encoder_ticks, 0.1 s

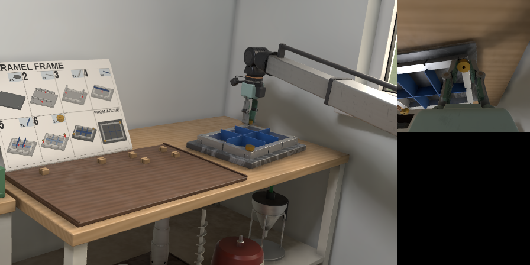R joints 15 95 292 292 -1 -94 165, 1054 -280 69, 1 -1 -100, 0 -100 1, 26. Torso joints 578. Base. Camera -150 1242 521, 67 -70 -26, -70 -70 9
2224,3128,292,292,2042,978,3922,26,578,0,0,2048

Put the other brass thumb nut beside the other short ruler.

2224,3127,292,292,2042,978,3922,0,578,0,0,2048
